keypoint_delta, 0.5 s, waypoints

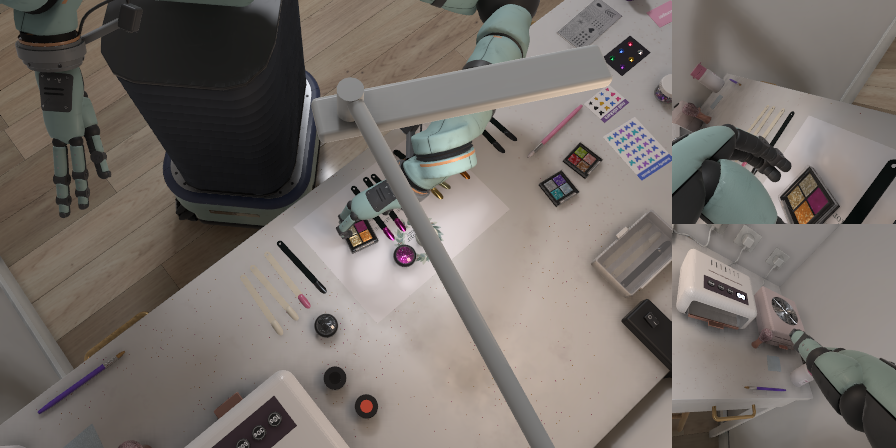R -290 618 319, 0 100 0, -9 0 -100, 24, tips 47 87 63, 22 118 84, 3 129 86. L 46 854 314, -1 100 -1, 90 2 44, 56, tips 12 -5 105, 18 -74 106, 4 -74 105. Camera 1648, 0 94 34, 100 0 0

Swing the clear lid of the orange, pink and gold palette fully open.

R500500500500501496501501505t500500501i500502497m500500500 L491506497489500495511501505t501487499i500506499m500505499
